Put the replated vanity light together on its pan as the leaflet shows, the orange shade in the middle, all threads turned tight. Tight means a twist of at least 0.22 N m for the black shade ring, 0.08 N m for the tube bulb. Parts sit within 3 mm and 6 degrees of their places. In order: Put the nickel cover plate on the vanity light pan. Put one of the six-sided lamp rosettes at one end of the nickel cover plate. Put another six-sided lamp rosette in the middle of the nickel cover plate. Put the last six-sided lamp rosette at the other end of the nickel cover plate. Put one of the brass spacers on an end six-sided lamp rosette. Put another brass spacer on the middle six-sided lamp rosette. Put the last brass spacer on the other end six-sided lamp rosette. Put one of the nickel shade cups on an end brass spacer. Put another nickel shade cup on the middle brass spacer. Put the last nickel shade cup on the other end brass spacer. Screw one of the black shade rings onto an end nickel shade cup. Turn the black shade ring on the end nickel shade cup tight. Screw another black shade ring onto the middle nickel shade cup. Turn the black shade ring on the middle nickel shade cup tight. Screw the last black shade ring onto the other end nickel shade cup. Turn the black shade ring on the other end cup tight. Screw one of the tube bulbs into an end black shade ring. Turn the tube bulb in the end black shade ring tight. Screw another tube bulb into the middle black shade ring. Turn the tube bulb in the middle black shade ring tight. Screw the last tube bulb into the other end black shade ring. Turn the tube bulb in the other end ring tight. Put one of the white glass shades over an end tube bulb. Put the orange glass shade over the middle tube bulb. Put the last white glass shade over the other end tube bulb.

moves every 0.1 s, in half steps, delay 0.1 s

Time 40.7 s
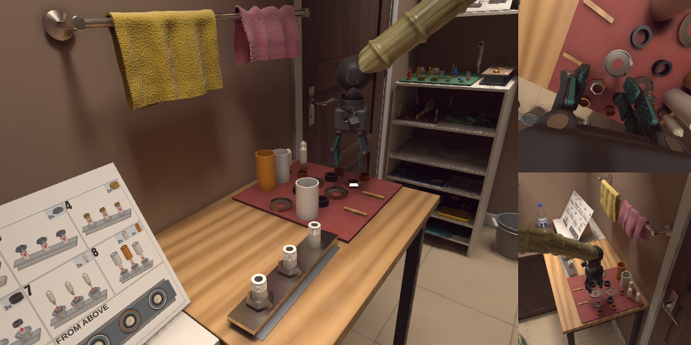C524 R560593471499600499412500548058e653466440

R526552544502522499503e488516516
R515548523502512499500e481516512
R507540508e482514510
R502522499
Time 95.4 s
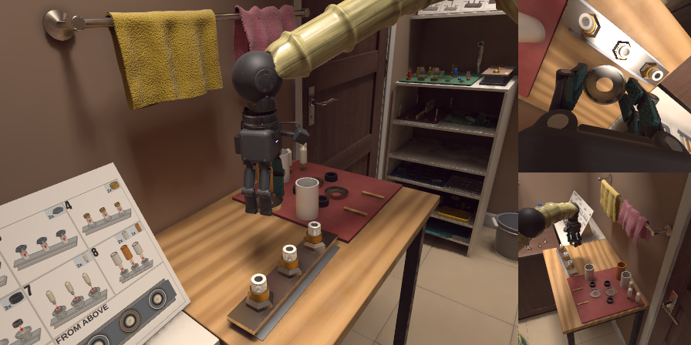C524 R498579392500600500464501407065e608481426

R482514399
R486522410
R487532422e466510462
R491542442e468518476
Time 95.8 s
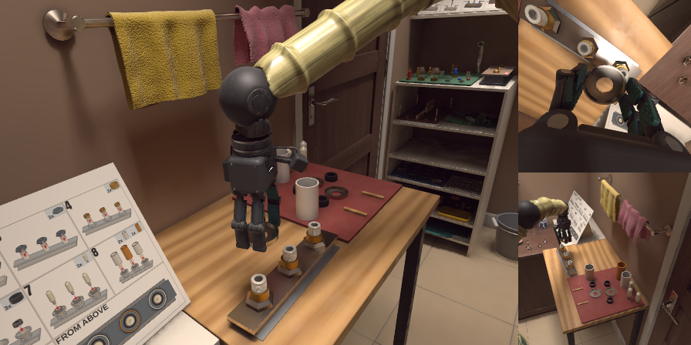C524 R495584371501600501464501407065e599480413

R492550461
R496548478
R499540490
R501522498
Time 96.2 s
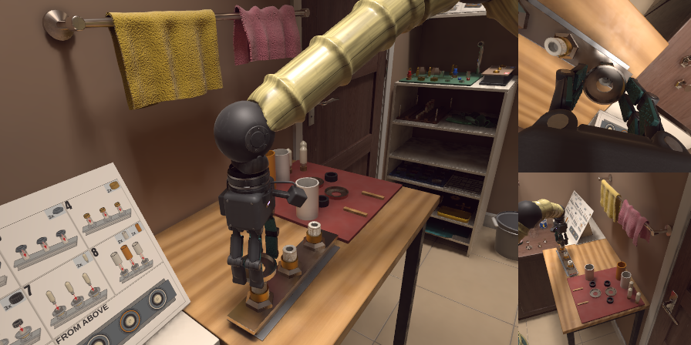C524 R493594363501600500464500407065e593484408

hold
hold
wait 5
R500502500
R501506498
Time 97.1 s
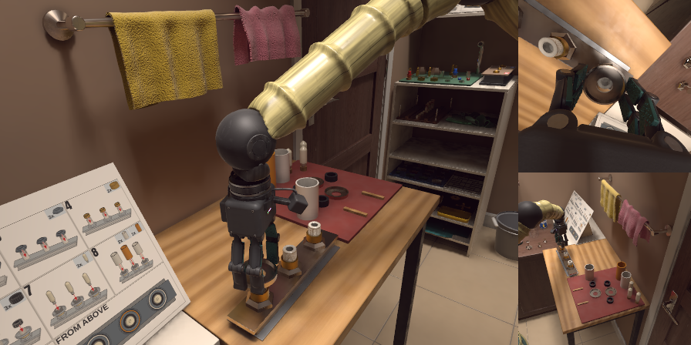C524 R493596363500600500464500407065e592485408

R501508498
R502510499
R500510500
R500510500
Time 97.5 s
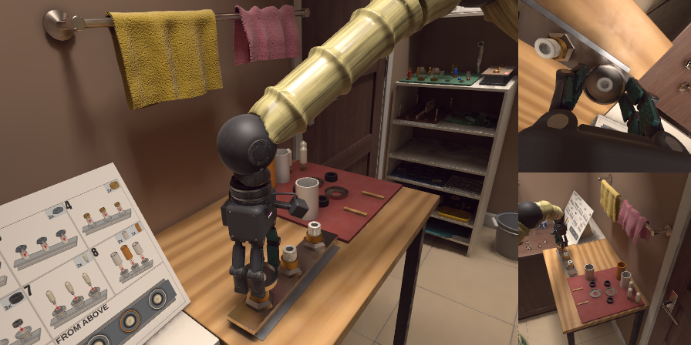C524 R494598363500600500464500407065e591486408

R500510500
R500510500
R500510500
R499508498
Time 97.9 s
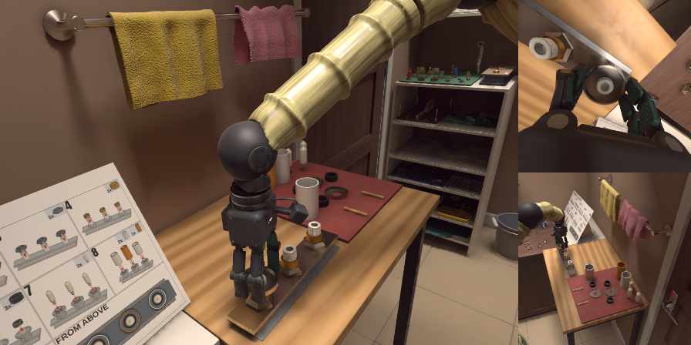C524 R494600363500600500464500407065e590487407

R501508498
R502510499
R500508500e498506507
hold
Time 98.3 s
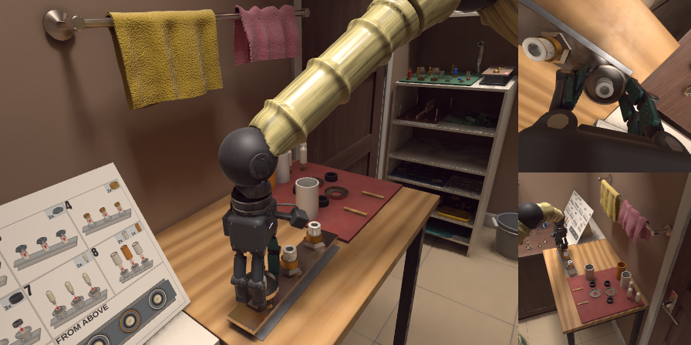C524 R494603363500600500464500407065e590487407

hold
hold
R500500500500500500515
hold
hold
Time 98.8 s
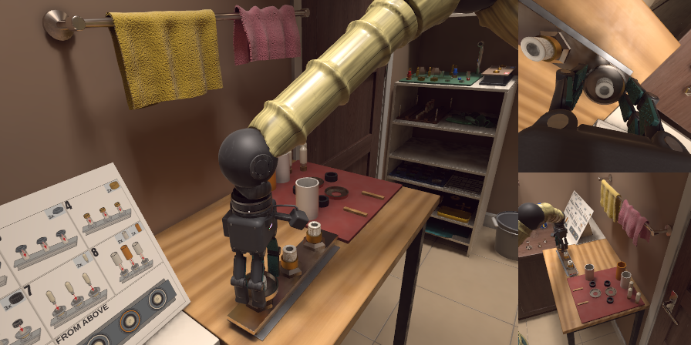C524 R494603363500600500464500407068e589488408

hold
hold
hold
R502474501
R504446507500502500500
